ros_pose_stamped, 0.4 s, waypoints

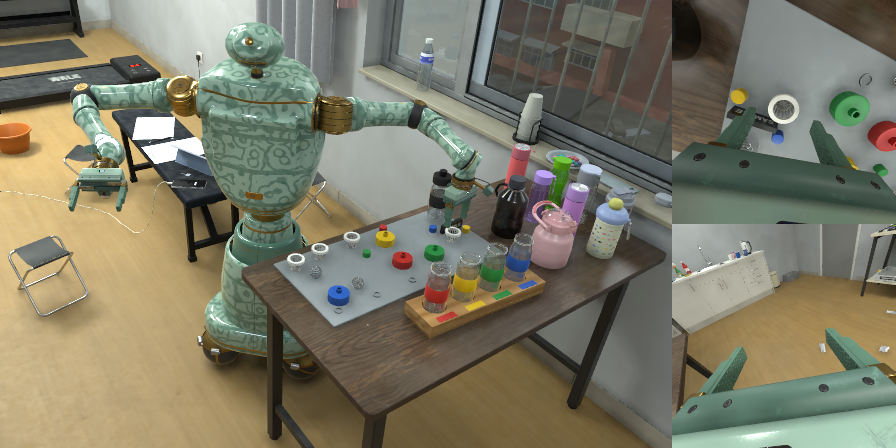R 558 -311 975, 92 25 -30, 26 -97 -1, 110. L 125 653 839, 1 0 -100, 82 -57 1, 76. Base. Camera 1811 528 1840, -83 -13 -54, -19 98 6
right_pose: {position: {x: 0.5578, y: -0.3109, z: 0.9754}, orientation: {x: -0.798, y: -0.102, z: -0.588, w: 0.081}}
right_gripper: {position: 0.1100}
left_pose: {position: {x: 0.1253, y: 0.6527, z: 0.8395}, orientation: {x: 0.887, y: 0.461, z: 0.004, w: 0.001}}
left_gripper: {position: 0.0763}
base: {forward: 0.0000, left: 0.0000, turn_left: 0.000}

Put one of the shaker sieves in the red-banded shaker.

right_pose: {position: {x: 0.5579, y: -0.3105, z: 0.9754}, orientation: {x: -0.798, y: -0.102, z: -0.588, w: 0.081}}
left_pose: {position: {x: 0.1253, y: 0.6543, z: 0.8003}, orientation: {x: 0.887, y: 0.461, z: 0.005, w: 0.001}}
base: {forward: 0.0000, left: -0.0002, turn_left: 0.000}
